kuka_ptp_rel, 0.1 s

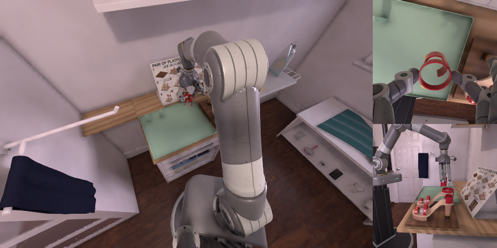R joints -32 30 -11 86 -16 75 47, 607 245 188, 2 -1 -100, 68 -73 2, 51, tips 0 -38 175, 30 99 175, 0 37 178, -30 97 176. Torso joints 813. Camera 11 167 757, 57 9 -82, 15 -99 0

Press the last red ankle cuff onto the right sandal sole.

PTP_REL {A1 3.28, A2 0.96, A3 0.74, A4 -2.80, A5 -0.95, A6 2.11, A7 -8.43}
GRIP(36.8)
